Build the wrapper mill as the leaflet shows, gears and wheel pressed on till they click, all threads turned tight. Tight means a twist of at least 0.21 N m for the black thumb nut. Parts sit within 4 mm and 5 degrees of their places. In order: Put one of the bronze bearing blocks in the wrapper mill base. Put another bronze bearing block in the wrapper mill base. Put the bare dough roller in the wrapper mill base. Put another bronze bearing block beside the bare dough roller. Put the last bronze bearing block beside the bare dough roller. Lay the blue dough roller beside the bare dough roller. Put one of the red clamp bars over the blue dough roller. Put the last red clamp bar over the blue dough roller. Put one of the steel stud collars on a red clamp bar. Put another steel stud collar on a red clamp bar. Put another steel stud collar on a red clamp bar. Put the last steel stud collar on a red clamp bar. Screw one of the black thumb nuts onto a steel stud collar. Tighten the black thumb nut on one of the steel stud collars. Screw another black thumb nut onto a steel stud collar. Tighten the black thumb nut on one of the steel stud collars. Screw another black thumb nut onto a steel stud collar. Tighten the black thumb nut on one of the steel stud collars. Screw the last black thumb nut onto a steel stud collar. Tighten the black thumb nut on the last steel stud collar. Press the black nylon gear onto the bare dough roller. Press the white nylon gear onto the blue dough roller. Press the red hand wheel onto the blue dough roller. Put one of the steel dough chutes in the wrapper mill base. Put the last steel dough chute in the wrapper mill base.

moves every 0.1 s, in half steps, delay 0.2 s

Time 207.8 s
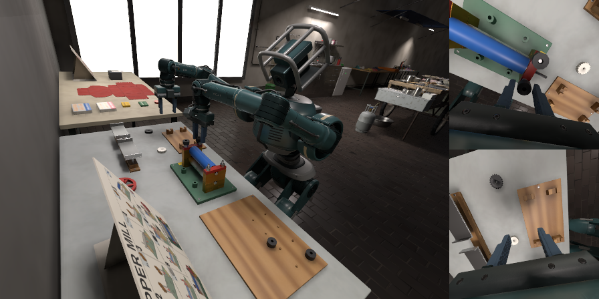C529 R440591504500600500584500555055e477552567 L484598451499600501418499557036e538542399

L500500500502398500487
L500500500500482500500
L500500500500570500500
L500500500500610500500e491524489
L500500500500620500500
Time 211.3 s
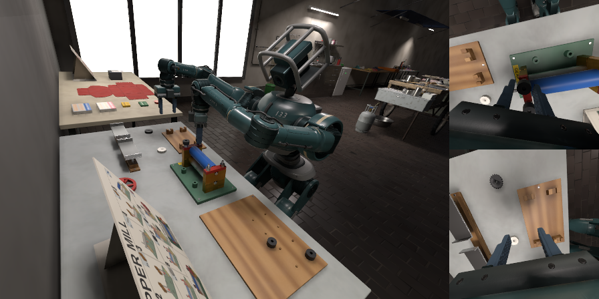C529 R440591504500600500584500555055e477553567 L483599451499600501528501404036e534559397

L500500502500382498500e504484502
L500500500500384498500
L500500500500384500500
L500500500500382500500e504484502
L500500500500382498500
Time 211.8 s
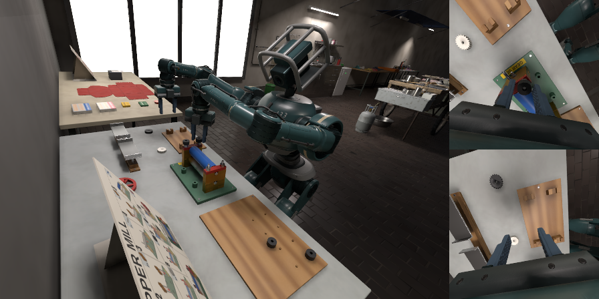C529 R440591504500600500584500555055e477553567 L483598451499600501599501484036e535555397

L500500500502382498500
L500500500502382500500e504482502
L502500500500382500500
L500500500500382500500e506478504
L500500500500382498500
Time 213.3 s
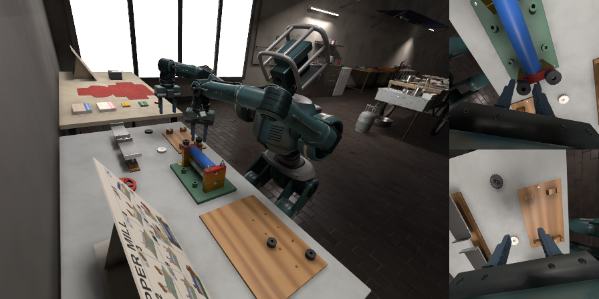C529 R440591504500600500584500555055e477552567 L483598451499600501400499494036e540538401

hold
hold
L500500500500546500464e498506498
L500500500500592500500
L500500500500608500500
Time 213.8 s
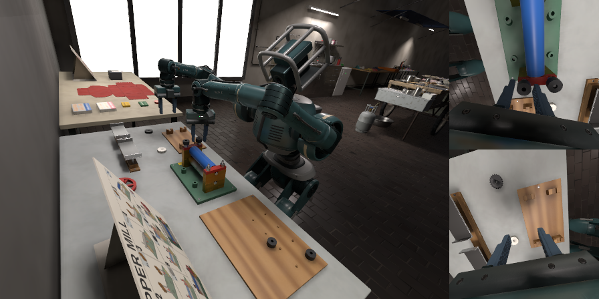C529 R440591504500600500584500555055e477553567 L483599451499600501402499479036e540537402

L500500500500608500500e493522490
L500500500500608502500
L500500500500608502500
L500500500500610500500e493520492
L500500500500608500500
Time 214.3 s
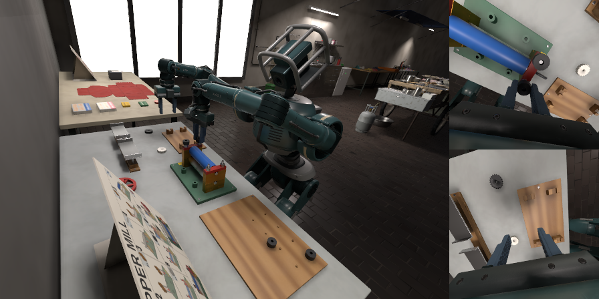C529 R440591504500600500584500555055e477553567 L483599451499600501431499572026e539543399

L500500500500608500500
L500500500500610502500e496516494
L500500500500608502500
L500500500500610500500
L500500500500608500500e496514498
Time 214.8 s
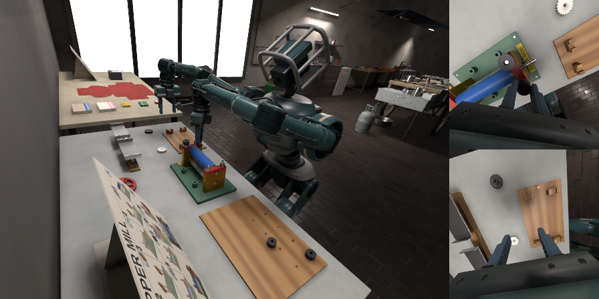C529 R440591504500600500584500555055e477553567 L483599451499600501527499596026e537548398

L500500500500608502500
L500500498500608502500
L500500498500608502500
L500500498500610502500e496510500
L500500498500610502500
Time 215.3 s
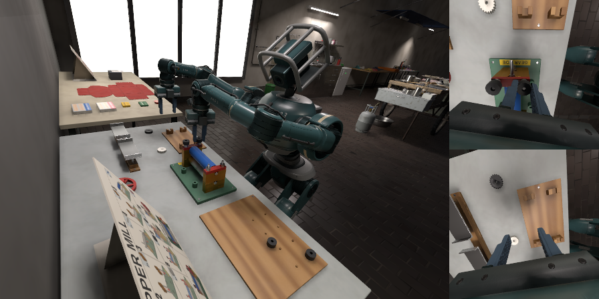C529 R440591504500600500584500555055e477553567 L483599451500600501596500527026e535553397

L498500498500608502500
L498498498500602502500e498506500
L498498498500578504500
L498500498500556504500
L498498498500544502500
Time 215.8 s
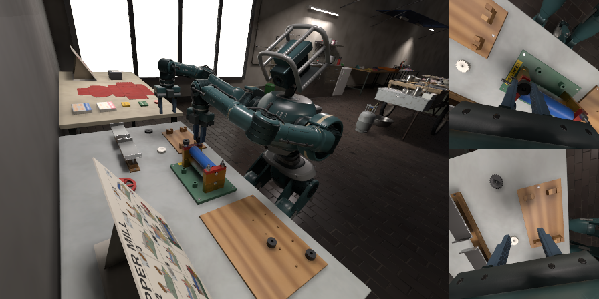C529 R440591504500600500584500555055e477553567 L484599451500600501575500434026e534557397

L498498500500540502500
L498498500502542502500
L498498500502542502500
L498498500502542502500
L498498500502540502500
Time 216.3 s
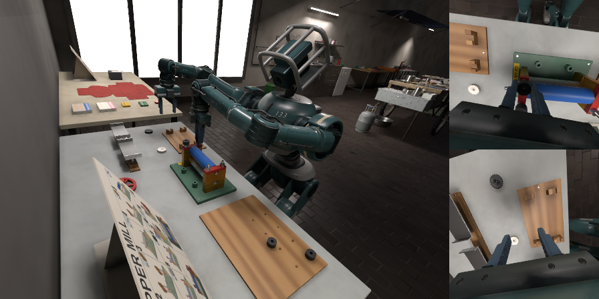C529 R440591504500600500584500555055e477553567 L484599451500600500542500409026e534558397

L498498500502530502500
L498498500502520502500
L500500500500496500500
hold
hold
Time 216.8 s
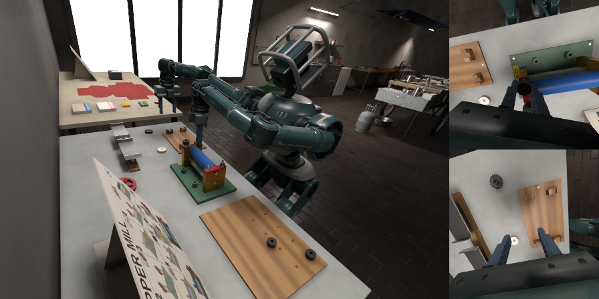C529 R440591504500600500584500555055e477553567 L484599451500600500518500402026e534560397

hold
hold
L500500500500498500512
hold
hold
hold
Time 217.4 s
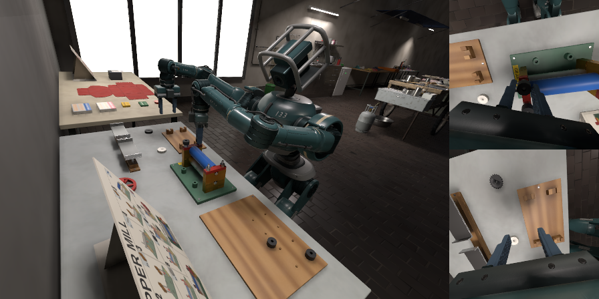C529 R440591504500600500584500555055e477553567 L484599451500600500522500402036e534559397

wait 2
L500478500
L502460496500498500500e508468501
L513466481500488500500e513470487
L523482462500476500500e522486464
L536494441500458500500e534496442
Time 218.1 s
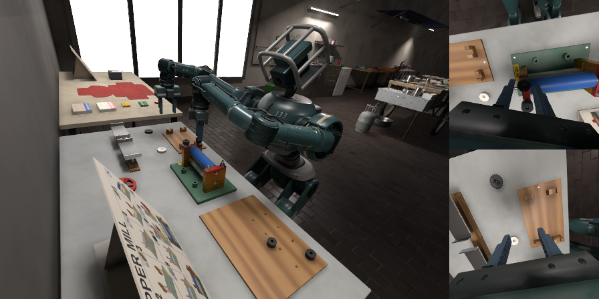C529 R440591504500600500584500555055e477553567 L484594451500600500523500403038e534556397

L549500424500444500500e549498424
L554504414500440498500e559504420
L556504412500438498500e567500423
L558504412500436498500
L556504412498436500500
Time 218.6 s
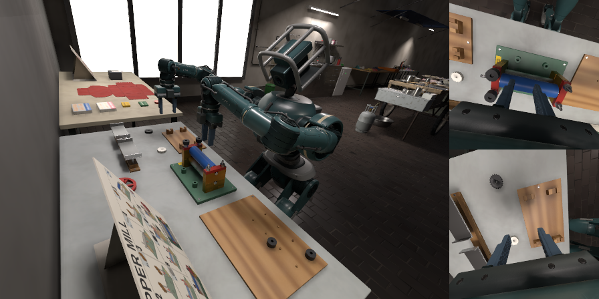C529 R440591504500600500584500555055e477553567 L495592434499600501560501420038e545555381

L556506412498438498500
L556506412500438498500
L554512414500440498500
L552520418500444498500e583512460
L551528420500444500500e586514466
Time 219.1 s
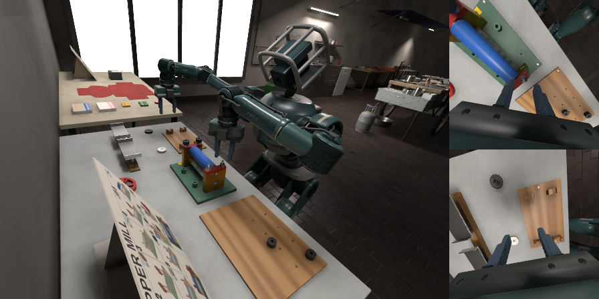C529 R440591504500600500584500555055e477553567 L510594409500600500595501469038e567556363

L552532418498440500500e588522470
L554536416498440498500e589524476
L552536418500442498500e585520484
L552536418500442500500
L552536418498442500500
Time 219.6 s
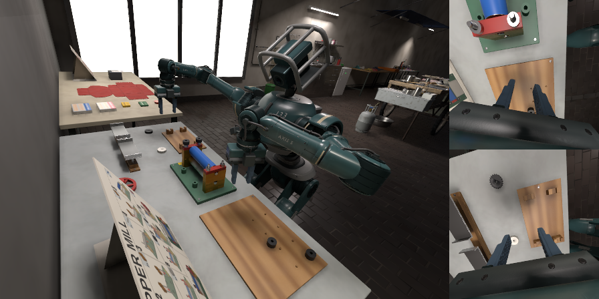C529 R440591504500600500584500555055e477553567 L525602386500600500597500525038e591562354

L552536418498442500500
L551536420500442498500
L549534424500446498500
L542528435498454500500
L529520454498468500500
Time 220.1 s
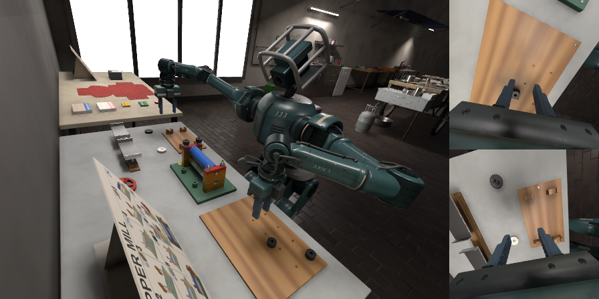C529 R440591504500600500584500555055e477553567 L540612364500600501568500573038e613569353

L518512471500480500500
L509506485500490500500
hold
hold
hold
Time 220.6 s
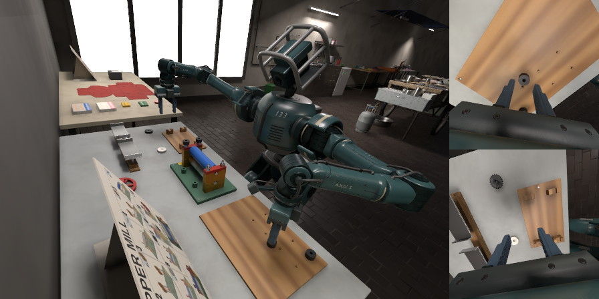C529 R440591504500600500584500555055e477553567 L547617352500600501546500589038e622571354

hold
L498514500
L498528500
L500534502
L500534502
L500528500
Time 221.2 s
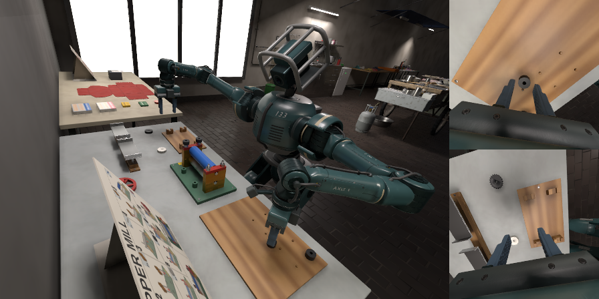C529 R440591504500600500584500555055e477553567 L547621352500600500546500589038e622572354

L500518500
L502508500
hold
hold
L498500500498500500462
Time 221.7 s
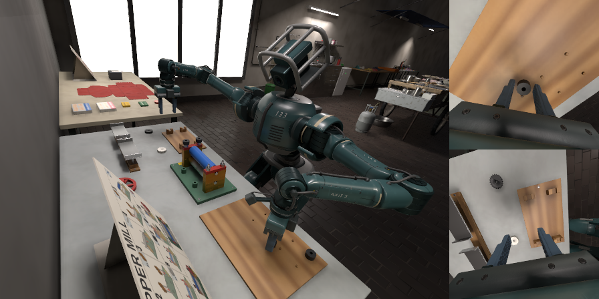C529 R440591504500600500584500555055e477553567 L547626353500600500546500589038e622573354

hold
L500500500
hold
hold
hold
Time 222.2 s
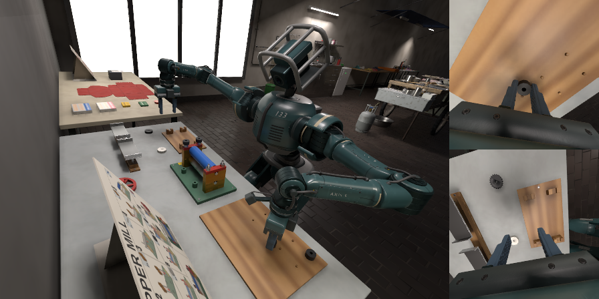C529 R440591504500600500584500555055e477553567 L547626353500600499546501589026e622573354

L498480500
L496460504500496500500
L483458517500478500500e480480497
L470466530500456500500
L455468545500434500500
L446468558502420500500
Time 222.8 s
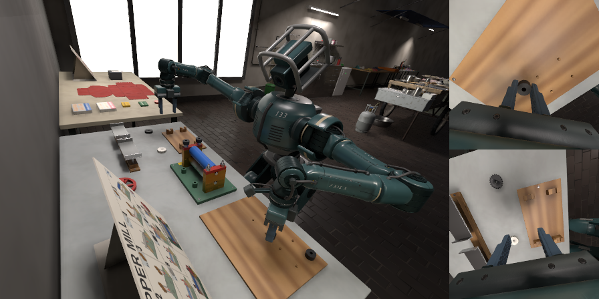C529 R440591504500600500584500555055e477553567 L544619355500600499535501594026e620571354

L440466562502414500500
L440466562500414500500
L440466562500412500500
L440464562500412502500e424466509
L440464562500412502500
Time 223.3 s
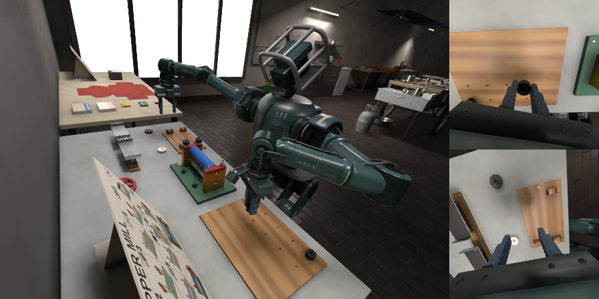C529 R440591504500600500584500555055e477553566 L529610371500600500461500592026e603566352

L442466562500412500500
L440468560500412500500
L440466560500414502500
L442466560500414502500e434462535
L444468558500416500500e437460538
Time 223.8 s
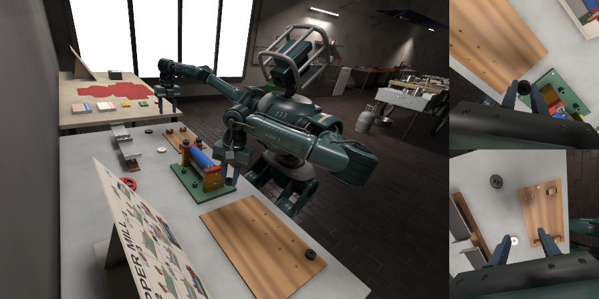C529 R440591504500600500584500555055e477553567 L512600388500600501405500532026e582558357

L448478554500424500500e442470538
L457488547500434500500e454478533
L468494534500452502500
L479498521500470502500
L491502509500486500500
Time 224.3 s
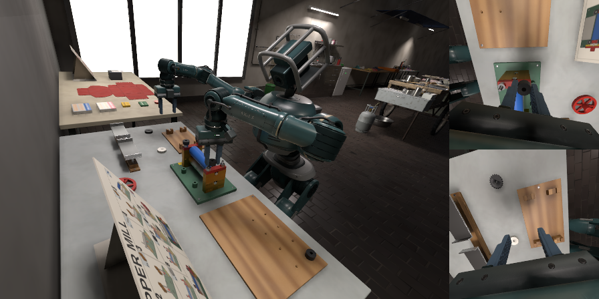C529 R440591504500600500584500555055e477553567 L499594403500600501407500463026e565549367

hold
hold
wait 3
L502504498500500502500
L502508498
L500510500
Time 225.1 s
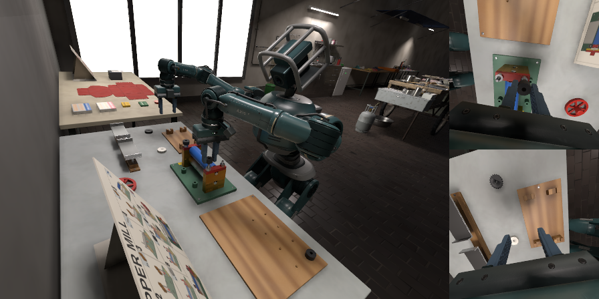C529 R440591504500600500584500555055e477553567 L497594405500600501411500454026e562548369

L500510500
L500510500
L500512500
L500512500
L500508500
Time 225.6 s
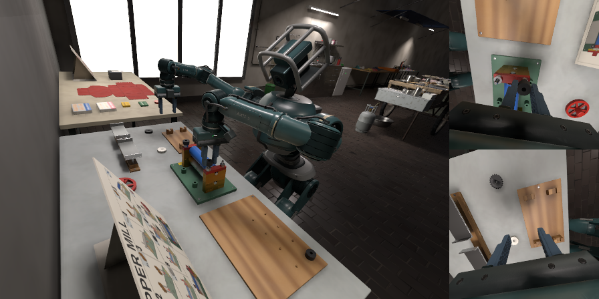C529 R440591504500600500584500555055e477553567 L497596404499600501411499454026e563549368

L500500500
hold
hold
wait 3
L500500500500550500506
L500500500500600500500
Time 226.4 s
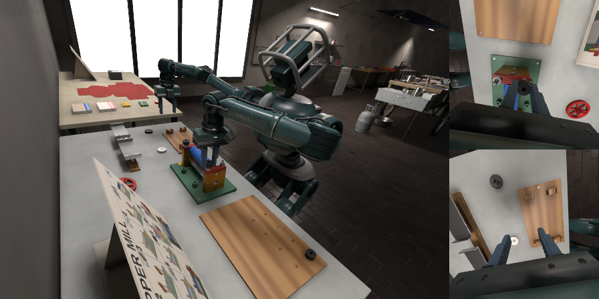C529 R440591504500600500584500555055e477553567 L497597405499600501411499454026e562550368

L502500500500616500500
L502500500500618502500e500512496
L502500500500618502500
L502500500498618500500
L502500500498618500500
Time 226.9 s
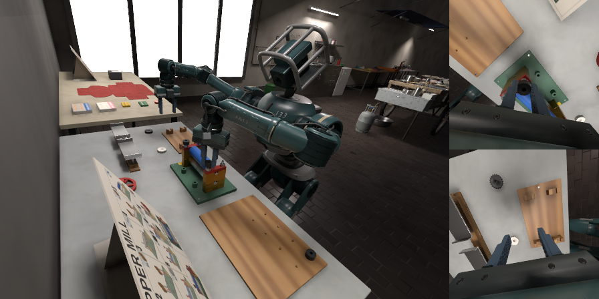C529 R439591504500600500584500555055e477553567 L496597405499600501410498544026e562553367

L504500500500618500500e498510498
L504500500500620500500
L504500498498620500500
L504500498498618500500
L504500498498618500500e496508500
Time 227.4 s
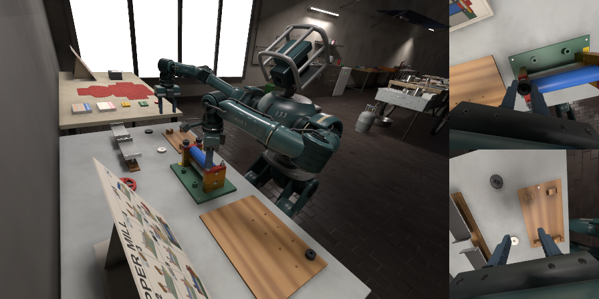C529 R439591504500600500584500555055e477553567 L496597405498600501501499600026e560557366

L504500498498618500500
L504500496498618500500
L504500496498620500500e498506500
L504500496498618500500e504492500
L502500496498616502500e506484500
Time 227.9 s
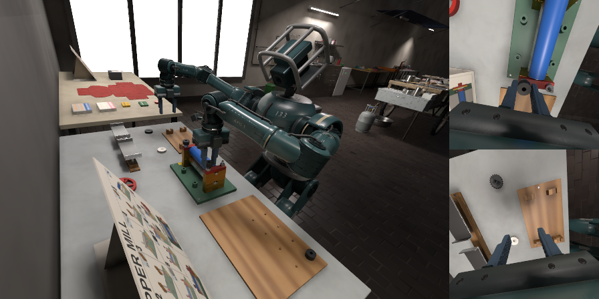C529 R439591504500600500584500555055e477552567 L497597405499600502591500542026e559561366

L502500496498616502500
L502500496498616502500
L502500496498618502500e500510498
L500500496498618502500e502494500
L500500496498618500500e506486500
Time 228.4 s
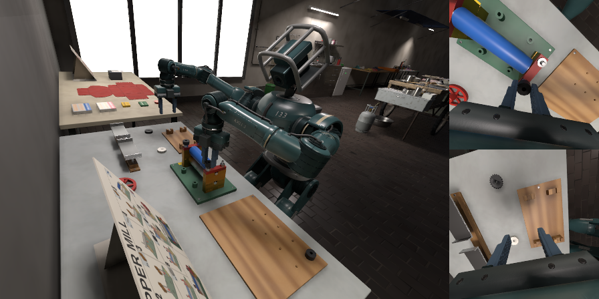C529 R440591504500600500584500555055e477553567 L497597405499600501578501437026e559561366

L500500496498618500500
L500500496500610502500e502502498
L500500498500568502500
L500500498498524500500
L500500498498504500500
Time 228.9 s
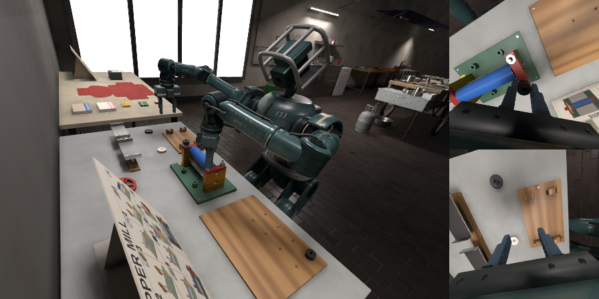C529 R440591504500600500584500555055e477553567 L497597405499600501484501401026e560561366

hold
L500500498500492500510
L500500498500450500500
L500500500500404500500
L500500500500384500500
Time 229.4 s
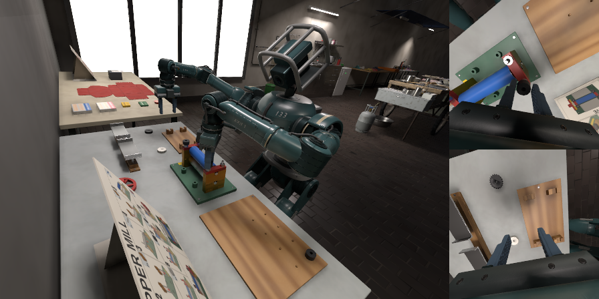C529 R440591504500600500584500555055e477553567 L497597404499600501486501401035e560560366

L500500500500382500500e504482502
L500500500500382498500
L500498500500384500500
L500500500502382500500e506488500
L500500500502380500500
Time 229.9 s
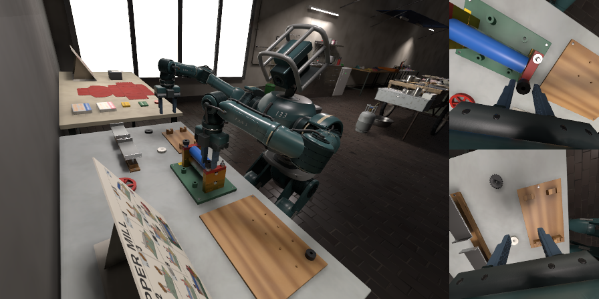C529 R440591504500600500584500555055e477553567 L497597404499600501581501442036e560558366

L500500500500384498500
L500502500500384498500e502484504
L500500500500384500500
L500498500500382500500e506482502
L500500500502382500500
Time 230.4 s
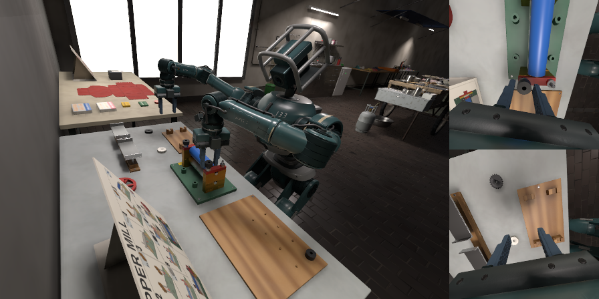C529 R440591504500600500584500555055e477553567 L497598404499600501588501548036e561554367

L500500500502380500500e504482504
L500500500502382498500
L500498500500382498500
L500500500500384500500e504480506
L500500500500382500500
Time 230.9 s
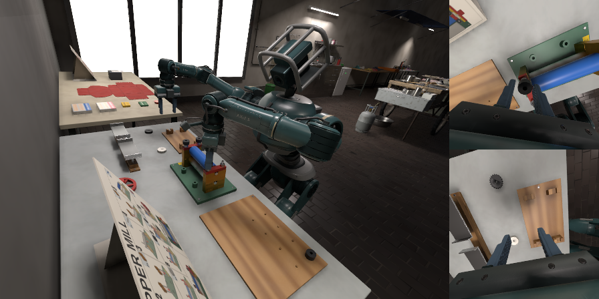C529 R440591504500600500584500555055e477553567 L497597405499600501494499600036e563550368

L500500500502380500500e505478508
L500500500500382500500
L500500500500384500500
L500500500502382498500e505478508
L500500500502382500500
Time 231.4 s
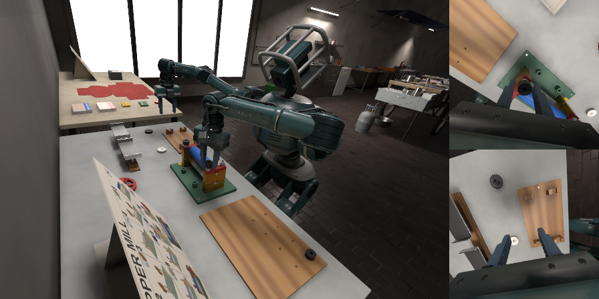C529 R440591504500600500584500555055e477553567 L497597404499600500408499538036e564544369

L500500500500398500487
L500500500500482500500e500494504
L500500500500570500500
L502500500500610500500
L502500500500618500500e495522490
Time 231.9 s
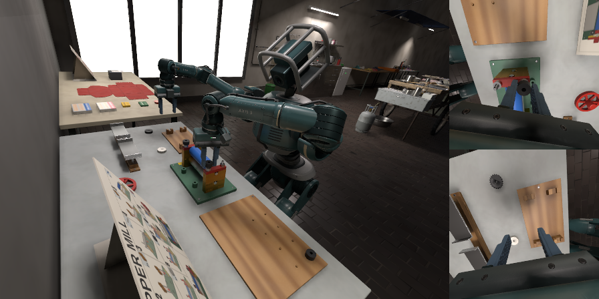C529 R440591504500600500584500555055e477553567 L497597404499600501402499479027e565540371

L502500502500618502494
L502500502500620502500
L504500500500620500500e498518494
L504500500500618500500
L504500500500620500500
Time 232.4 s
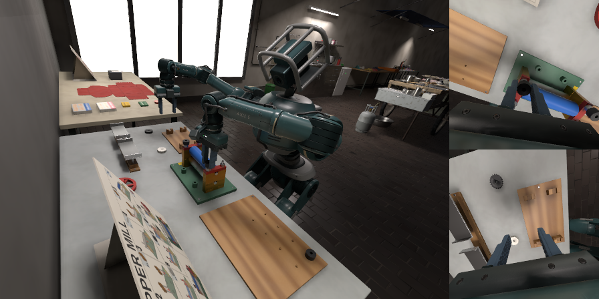C529 R439591504500600500584500555055e477552567 L496597405499600501437498578027e563546369

L506500500500618500500e498518494
L506500498498618500500
L506500498498618500500
L506500496498618500500e500514494
L506500496498618500500
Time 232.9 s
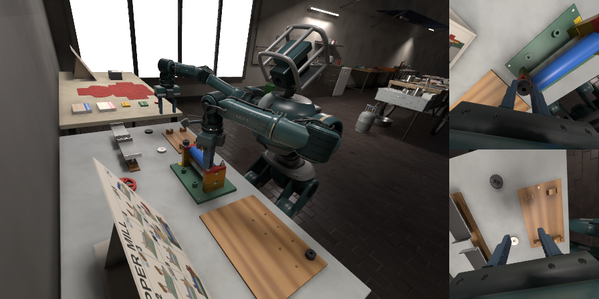C529 R439591504500600500584500555055e477553567 L496598405499600501543499590027e562551368

L504500496498618500500
L504500494498618500500e498512498
L504500494498618502500
L502500494498616502500
L502500494498620502500e502512496
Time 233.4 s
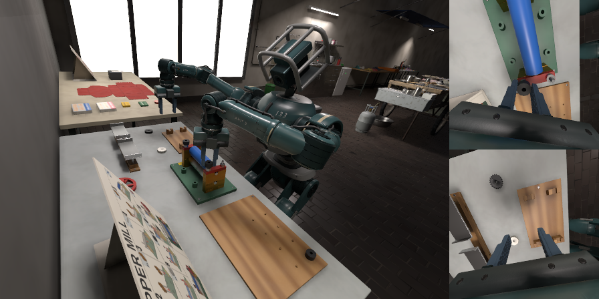C529 R440591504500600500584500555055e477553567 L497598405499600502600500501027e561555367

L502500494498618502500
L500500494498620502500
L500500494500618502500e498512498
L500500496500618502500
L498500496500610504500
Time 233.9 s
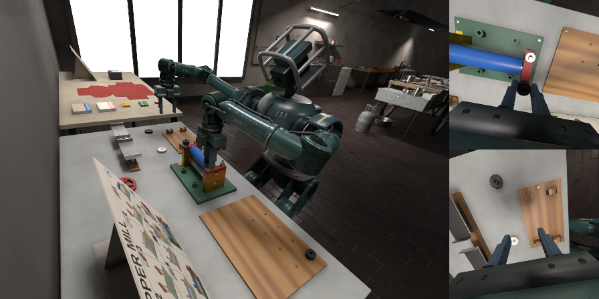C529 R440591504500600500584500555055e477553567 L497598405500600501544501410027e560559366

L498500496500568502500
L498500498500524502500e506494498
hold
hold
L498500498500448500510
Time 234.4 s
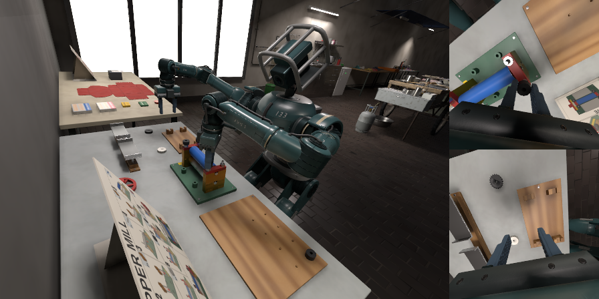C529 R440591504500600500584500555055e477553567 L497598405499600501481501402027e560561366

L498500498500398500509
L498500498500384500500
L500500500500382500500e506486500
L500500500500382500500
L500500500500384500500
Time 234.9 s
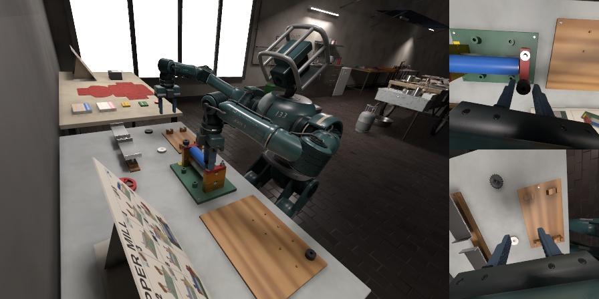C529 R440591504500600500584500555055e477553567 L497598405499600501550501413036e560560366

L500500500502384500500e502486502
L502500500502380500500
L500498500500382498500e504484502
L500500500500384498500
L500500500500382500500e502484504
